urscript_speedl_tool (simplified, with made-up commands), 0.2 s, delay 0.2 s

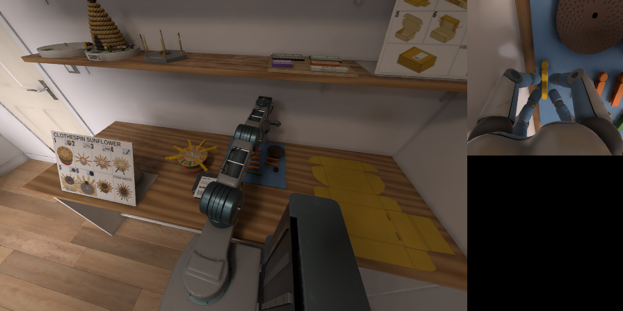R 169 621 806, 4 99 17, -85 12 -51, 28, tips 0 -24 158, 23 0 157, 0 23 158, -23 0 158. Base. Head -78 44. Camera 675, 0 69 72, 100 0 0

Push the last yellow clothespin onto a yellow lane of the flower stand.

speedl(in_tool([-0.001, -0.001, 0.019, 0.00, 0.00, 0.00]), a=5)
rq_move(212)
set_thumb([0.000, 0.010, -0.001])
set_index([-0.014, 0.000, -0.001])
set_middle([0.000, -0.015, 0.000])
set_ring([0.013, 0.000, -0.002])
set_base([0.000, 0.000, 0.00])
set_head([0.00, 0.00])
